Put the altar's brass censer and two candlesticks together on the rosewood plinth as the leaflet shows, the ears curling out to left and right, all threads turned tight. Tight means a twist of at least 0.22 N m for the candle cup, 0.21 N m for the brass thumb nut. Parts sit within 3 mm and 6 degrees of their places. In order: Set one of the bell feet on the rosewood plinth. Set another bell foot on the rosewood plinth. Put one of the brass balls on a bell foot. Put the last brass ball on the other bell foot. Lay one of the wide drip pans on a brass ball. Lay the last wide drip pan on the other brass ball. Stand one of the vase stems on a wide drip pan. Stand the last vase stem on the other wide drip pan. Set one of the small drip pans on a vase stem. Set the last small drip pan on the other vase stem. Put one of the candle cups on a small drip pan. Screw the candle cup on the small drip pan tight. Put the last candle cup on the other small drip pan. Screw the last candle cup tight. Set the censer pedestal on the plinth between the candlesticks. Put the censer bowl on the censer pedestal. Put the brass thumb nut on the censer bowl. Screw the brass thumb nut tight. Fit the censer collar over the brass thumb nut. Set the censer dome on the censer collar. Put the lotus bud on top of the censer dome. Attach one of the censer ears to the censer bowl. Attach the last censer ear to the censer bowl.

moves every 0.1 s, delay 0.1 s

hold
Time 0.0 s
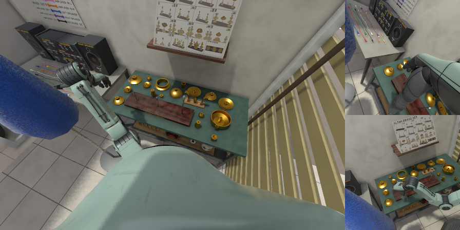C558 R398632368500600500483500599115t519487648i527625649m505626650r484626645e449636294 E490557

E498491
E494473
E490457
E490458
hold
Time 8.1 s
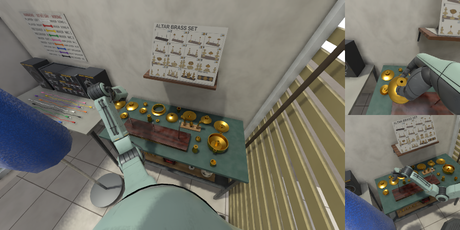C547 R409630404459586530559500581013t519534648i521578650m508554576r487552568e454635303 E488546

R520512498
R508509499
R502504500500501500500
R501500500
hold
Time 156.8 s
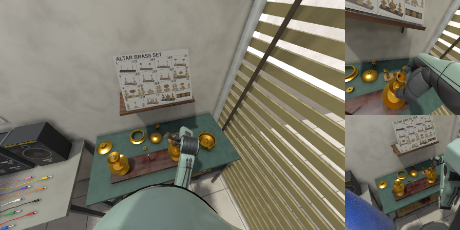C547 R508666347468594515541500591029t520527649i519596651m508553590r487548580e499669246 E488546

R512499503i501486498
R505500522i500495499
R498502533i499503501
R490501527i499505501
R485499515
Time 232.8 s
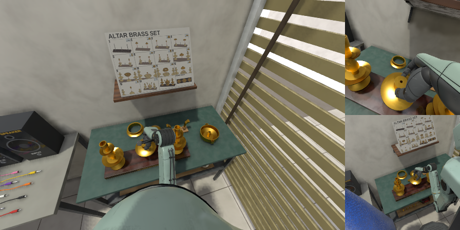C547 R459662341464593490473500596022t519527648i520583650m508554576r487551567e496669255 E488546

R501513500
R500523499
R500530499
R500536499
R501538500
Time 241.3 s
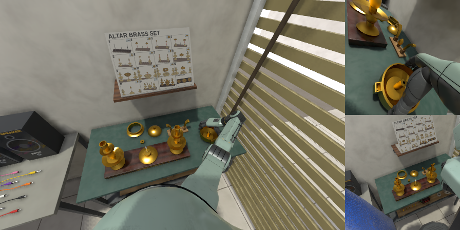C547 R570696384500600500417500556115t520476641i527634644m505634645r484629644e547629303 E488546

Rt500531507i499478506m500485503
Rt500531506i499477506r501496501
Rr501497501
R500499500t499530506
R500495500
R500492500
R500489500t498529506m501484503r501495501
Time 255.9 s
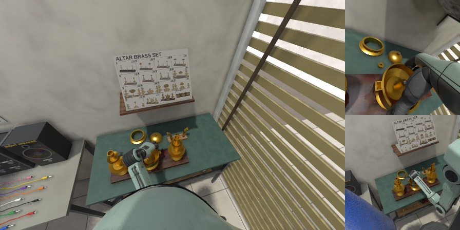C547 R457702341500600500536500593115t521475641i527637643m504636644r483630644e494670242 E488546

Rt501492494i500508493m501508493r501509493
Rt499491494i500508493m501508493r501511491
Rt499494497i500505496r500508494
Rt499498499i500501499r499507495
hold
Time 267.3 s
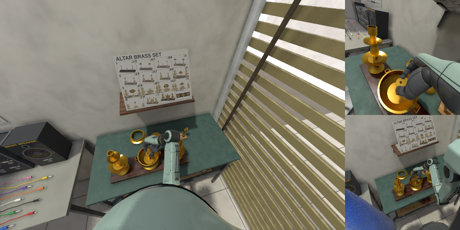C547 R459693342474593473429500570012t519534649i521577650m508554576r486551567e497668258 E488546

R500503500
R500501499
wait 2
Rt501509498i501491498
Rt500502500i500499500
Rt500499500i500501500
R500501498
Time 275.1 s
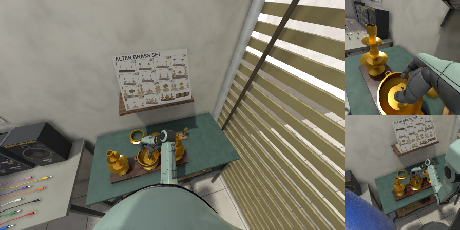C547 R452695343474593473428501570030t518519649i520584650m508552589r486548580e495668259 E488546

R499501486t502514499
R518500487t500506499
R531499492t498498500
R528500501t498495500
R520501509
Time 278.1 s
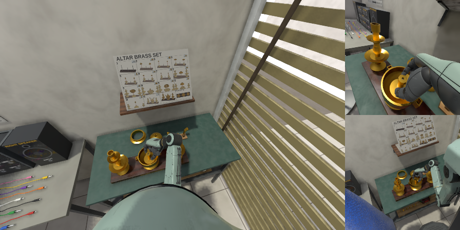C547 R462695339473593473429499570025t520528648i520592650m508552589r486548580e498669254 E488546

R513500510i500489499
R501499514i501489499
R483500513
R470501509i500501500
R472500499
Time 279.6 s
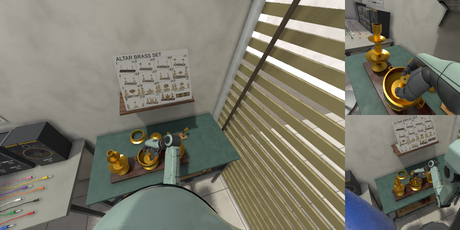C547 R461695338473593473429499570023t520529648i520591651m508552589r486548580e497669253 E488546

R519501508i499490499
R513500510i500489499
R501499514i500489499
R483500513i500496499
R469501508i500501500
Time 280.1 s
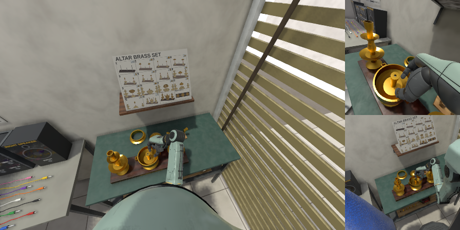C547 R464695345473592473429500570020t519528648i520581650m508552589r486548580e498668260 E488546

R471501499i499503500
R480499491
R481500489t506507500
R480501491t508512500i500501500
R486501490t507515499
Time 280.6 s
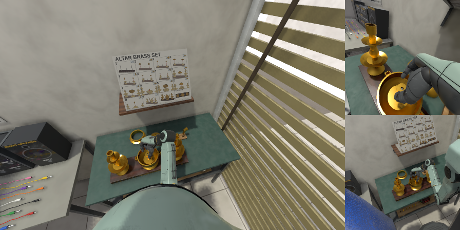C547 R453695343474593472428501570031t516517649i520584650m508552589r486548580e495668259 E488546

R498501486t503514499
R518500487t500504499
R532499492t498498500
R529499501t498495500
R520501509t498496501
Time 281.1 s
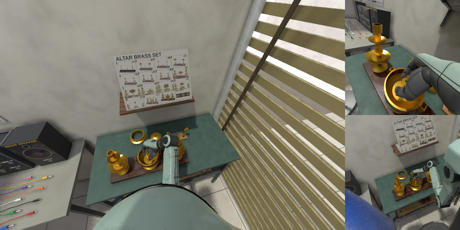C547 R459695337473593473429500570019t521531648i520586650m508552589r486548580e497669253 E488546

R518501511
R519501508i500490499
R511499510i500489499
R501497513i501489499
R497498510i500495500
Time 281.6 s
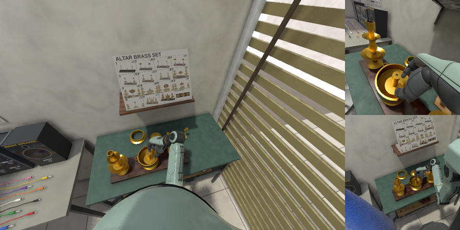C547 R465695343473593473429500570021t520528649i520583650m508552589r486548580e498668258 E488546

Ri500501500
R499500501i500503501
Ri500503500
hold
hold
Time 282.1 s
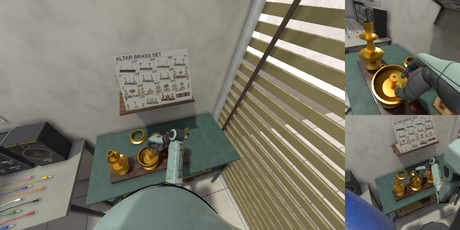C547 R465695345474593473429500570021t520528649i520584650m508552589r486548580e498668260 E488546

hold
hold
hold
hold
R487502500
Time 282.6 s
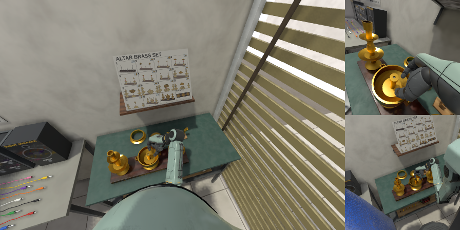C547 R465695345474593473429500570021t520528649i520584650m508552589r486548580e499668260 E488546

R475503499
R473502496
R477500493
R479499493t502505499
R480499494t503510499
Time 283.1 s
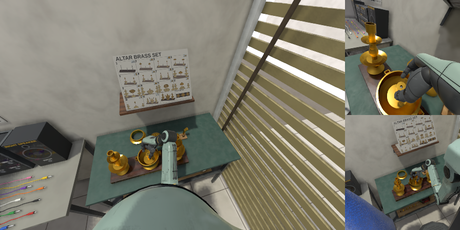C547 R454696343474593472429501570030t517519650i520584650m508552589r486548580e496668259 E488546

R492500491t502512498
R506500488t501510499
R519500492t500502500
R525500499t499498500
R524500505t499497500
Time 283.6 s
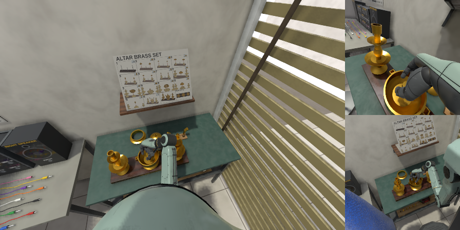C547 R456696338474593473429500570018t520531648i520584650m508552589r486548580e497669253 E488546

R520500508
R519501507
R518501506i500494499
R507500509t500499500i500493499
R492499511i500493499
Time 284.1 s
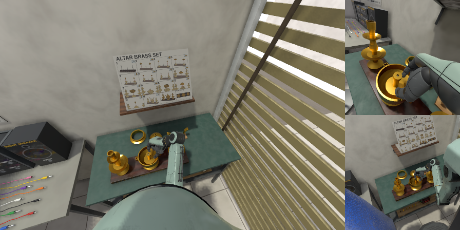C547 R466696341473593473429500570023t520529648i520588650m508552589r486548580e499668256 E488546

R482500507i500499500
R478500502
R479500496i500501501
R481500492
R480499492t503505500
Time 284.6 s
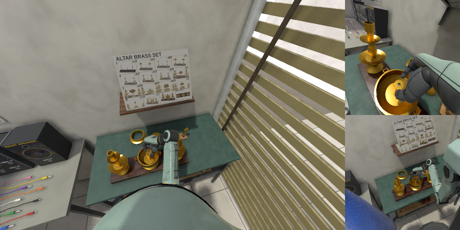C547 R457696343474593473429501570027t517522649i520584650m508552589r486548580e497668259 E488546

R480500493t504508500
R492501491t503510500
R507500490500499500500t501508500
R515499496500497500500t499502500
R515500504500494500500t499498500
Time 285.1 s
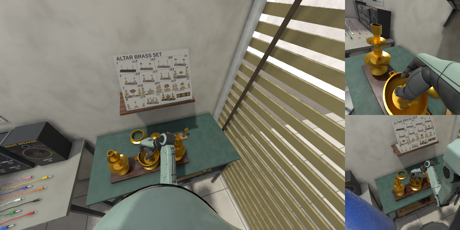C547 R454696339475593473428501569018t521531649i520584650m508552589r486548580e497669254 E488546

R511500508500489500500
R506501507500485500500t499498500
R502501504500483500500
R501500502499482500500
R500499501499482500500
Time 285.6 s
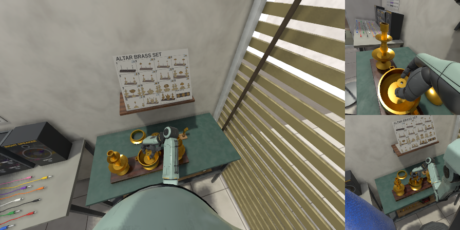C547 R458696341482593467413500549021t519528649i520584650m508552589r486548580e497667264 E488546

R500499501500483500500
R499500501500487500500
R499500501500491500500
R499500500500495500500
R500499500
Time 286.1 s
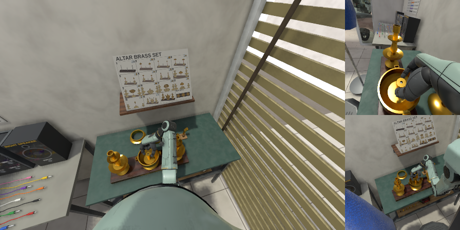C547 R458696342490593464403500526021t519528649i520584650m508552589r486548580e496663275 E488546

hold
hold
R500500500500501500500t500503500i500496500
R500500500500502500500t500506500i500493500
Ri501493500
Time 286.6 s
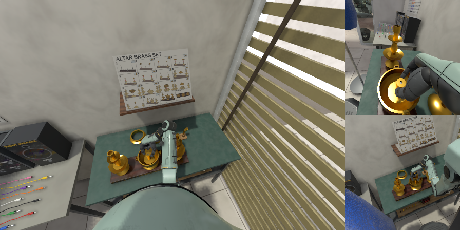C547 R458696342490593464403500526019t519529649i520582651m508552589r486548580e496663275 E488546

Rt500500499i501493500
Rt500506498i501493498
Rt502519495i503481494m500500497r500500497
Rt503532490i505470488m500500496r500500496
R500500500500501500500t504536488i506467487
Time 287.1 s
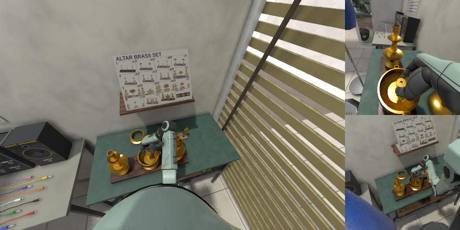C547 R458696342490593464404500527014t520532648i521577650m508552588r486549578e496663275 E488546

R501500500500507500500m500500496r500500497
R501500500500513500500m500500496r500500497
R501500500500516500500i506468486m500500496r500500497
R501500500500517500500m500500496r500501497
R502500499500518500500m500500496r500501497
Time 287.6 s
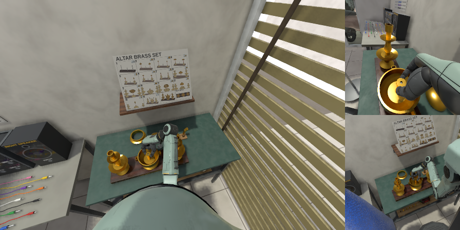C547 R458696342483593466411500546012t517533648i521576650m508552582r486549573e497665269 E488546

R501500499500518500500
R501500499501518500500t508533488m500501497r500501497
R501500499501518500500
R501500499500518500500
R501500499500518500500t509533488m500501499r500501498
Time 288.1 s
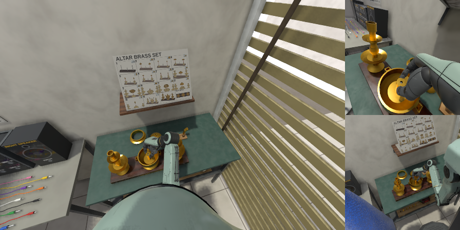C547 R458696342473593474432501573011t516534648i522576650m508553577r486550569e497668256 E488546

R501500499500518500500
R501500498501518500500t509527491i503474490m500501499r500501499
R500500498501518500500m500500499
R500500498500518500500t509530490i503471488
R500500498500518500500t509533488i505468486
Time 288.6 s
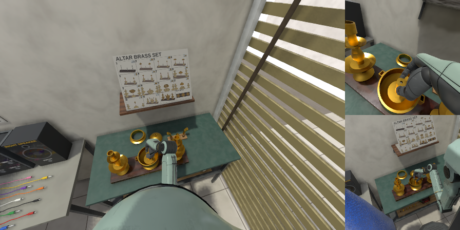C547 R459696341466593485461501592012t517534648i521576650m508554575r486552567e497670243 E488546

R501500498500518500500i506468487
R501500498500518500500
R500500498500518500500t509533488
R500500498500518500500
R500500498500517500500
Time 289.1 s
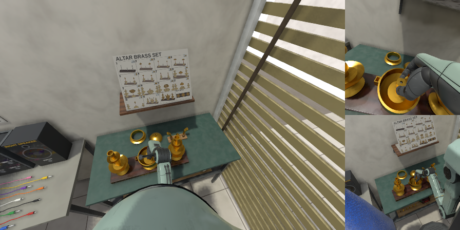C547 R459696341463593497495501600012t518534648i522576650m508554575r486552567e498670232 E488546

R499500498500511500500
hold
hold
R500500499500501500500t507525492i503475491
R500500499500502500500t503509498i501491498
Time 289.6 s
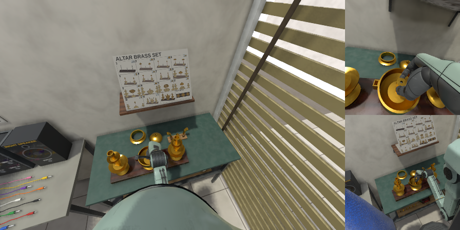C547 R459696341462593503508501600012t518534648i522576650m508554575r486552567e499669228 E488546

Rt500499500i500501500
hold
R500500500t500499500
Rt500499500i500500499
Rt500497500i500502500
Rt501493500i499507500m500499504r500499503
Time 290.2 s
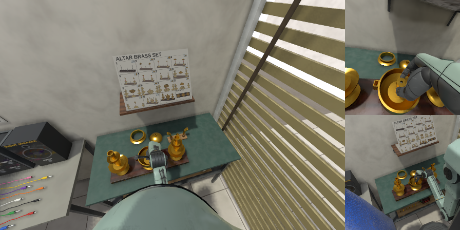C547 R459696341462593503510501600016t518532648i521579650m508554575r486552567e499669228 E488546

Rt501494500i498507499m500498508r500499506
Rt501497500i498504499m500499510r500499506
Ri499501500m500499508r500499507
Rm499500506r500499506
R500500500500499500500m499500503r500498505
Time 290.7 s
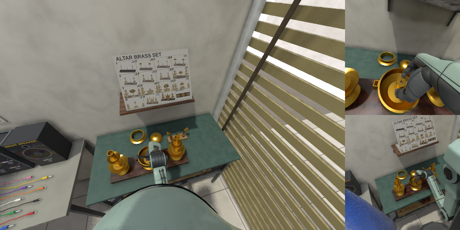C547 R459696341462593503510501600024t519526648i519586650m508552586r486550576e499669228 E488546

R500500501500492500500m500501502r500499503
R500500501500485500500
R500500502500482500500m500500501
R500500502500482500500m500500501
R500499502500482500500
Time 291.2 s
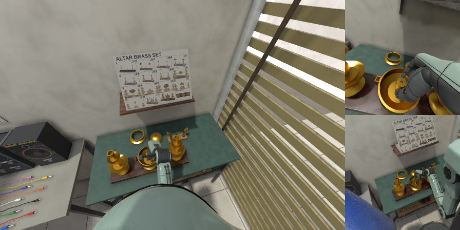C547 R459696341463593495487500599024t519526648i520586650m508552589r486548580e498670232 E488546

R500500501500482500500
R499500501500482500500
R499500502500482500500
R500500502499482500500
R499500501499481500500
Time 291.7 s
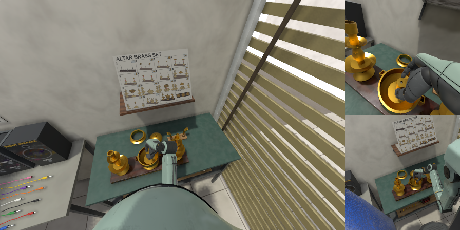C547 R459696341467593483454500589024t519526648i520586650m508552589r486548580e497670243 E488546

R499499502500481500500
R499499502500482500500
R499500501500482500500
R499500501500482500500
R499499501499482500500
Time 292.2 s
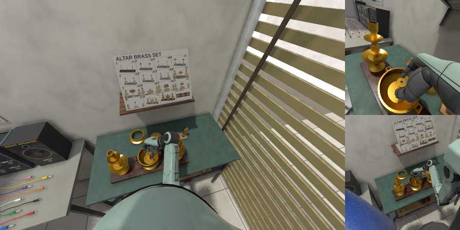C547 R458696341475593473426500567024t519526648i520586650m508552589r486549580e497668257 E488546

R499500501499482500500
R498500501500482500500
R498500500500482500500
R498499500500482500500
R499499501500483500500
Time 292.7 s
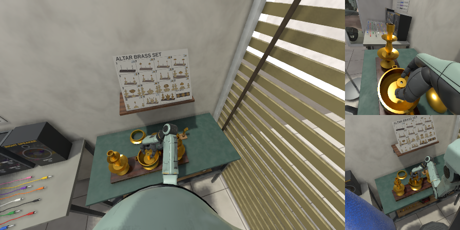C547 R458696341486593465407500537024t519526648i520586650m508552589r486548580e497665270 E488546

R500500501499490500500
R500500500499497500500
hold
hold
R500500500500501500500i500497500
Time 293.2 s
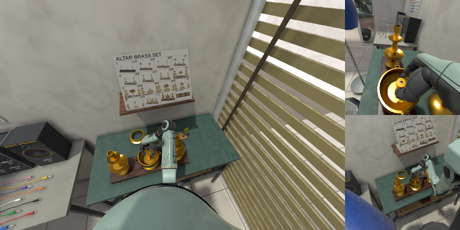C547 R458696342491593463403500525024t519526648i520586650m508552589r486548580e496663276 E488546

R500500500500502500500t500504501i500494500
hold
R500500500t501504500i501494500
Rt501506500i501494500
Rt500506500i501494500
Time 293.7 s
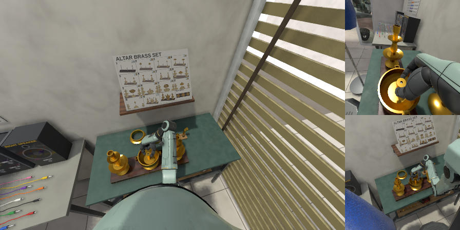C547 R458696342490593464404500527016t519530649i520579650m508552589r486549580e496663275 E488546

Rt500500499i500494500
R500500500500502500500t501512497i502488497m500500499r500500499
R500500500500507500500t502525492i504476491m500499496r500500496
R501500500500513500500t504535487i506468485
R502500499500516500500i505469486m500500496r500500496
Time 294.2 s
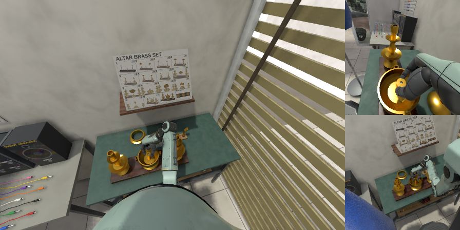C547 R458696342488593464406500534012t519532649i521575650m508552587r486549577e497664273 E488546

R502500499501518500500t506536487i506468486m500500496r500500497
R501500500501518500500t507534488m500500496r500500497
R501500500500518500500m500500496r500501497
R502500500500518500500
R502500500500519500500m500500496r500501497
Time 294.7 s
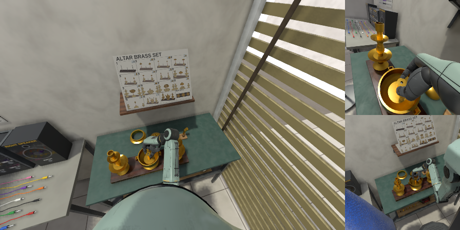C547 R458696342477593470422501563011t517533648i521575650m508552581r486549572e497667262 E488546

R502500499500519500500
R502500499501518500500t508534488m500501497r500501497
R502500499501518500500
R502500499500519500500t510534488i506467486m500501498r500501498
R502501499500519500500
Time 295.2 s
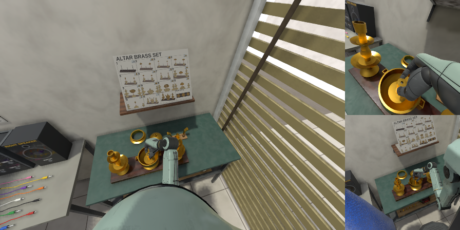C547 R459696341468593480448501585011t514534648i521575650m508553577r486551568e497669249 E488546

R502501499500519500500t512534488m500501499r500501499
R502500499501519500500
R501500499501518500500t515533488
R501500500501514500500
R502500500501510500500
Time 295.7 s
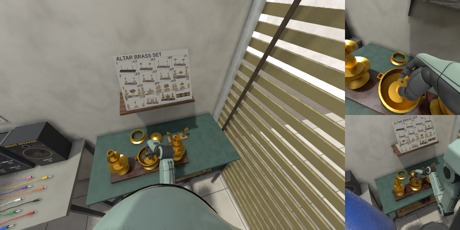C547 R459696341464593491478501598011t512535647i524576651m508554576r486552567e497670237 E488546

R501500500501508500500t518533489
R501500501500507500500
R501500501500497500500
Rt519533488
hold
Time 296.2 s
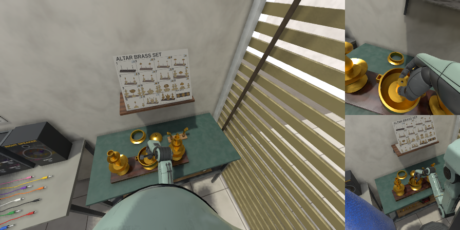C547 R459696341464593492482501598011t514535648i525576651m508554576r486552567e497670234 E488546

hold
R500500500t519533488i503466485
R501500500500506500500
R504499501501513500500t510531488
R507499499501515500500t491524490i506469486
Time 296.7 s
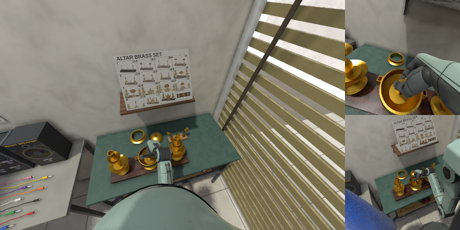C547 R458696341463593494485501599001t533543646i521573650m508554575r486552567e498670234 E488546

R507498495500513500500t488506498
R507497493500509500500t489502500i505476488
Rt490505499i505472487
Rt490506498
R508498494500501500500
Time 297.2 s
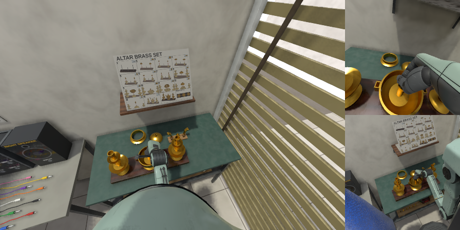C547 R458696342462592502504499600000t534562640i522567649m508554576r486552567e500669229 E488546

R508498494t490507497i505470486
hold
hold
R502499498500500500500t490509496i506469485
hold
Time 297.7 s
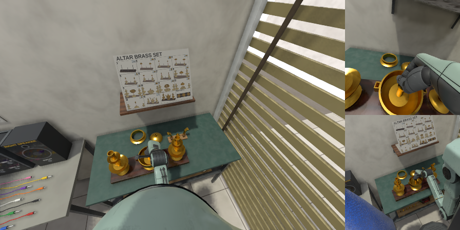C547 R458696342462592503504499600000t534562640i522566649m508554576r486552567e500669228 E488546

hold
R503499496t491511495i506469485
hold
R501499499500500500500
Ri506469484
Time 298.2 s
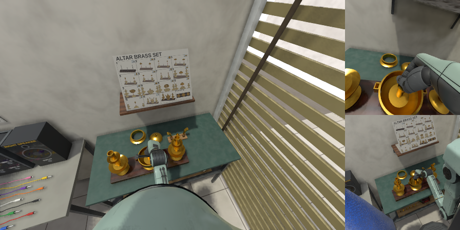C547 R457696343461592503505499600000t533561641i522565650m508554576r486552567e499669229 E488546

Ri506470485
Rt492511493i505471485
Rt492510493i505471486
Ri504472486
R501499499500500500500t492510493
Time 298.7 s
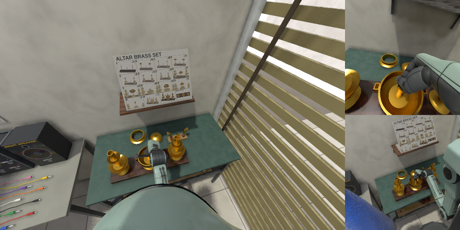C547 R457696343461592503505498600000t534560641i523564649m508554576r486552567e499670230 E488546

Rt492510493i503474487
Rt492510493
Rt492510493i501476488
R500500498t494509493i500477488
R503500494499500500500t493501497i498486493m500499503r500499502
R506500491498501499500t490481503i494506501m500499507r500497507
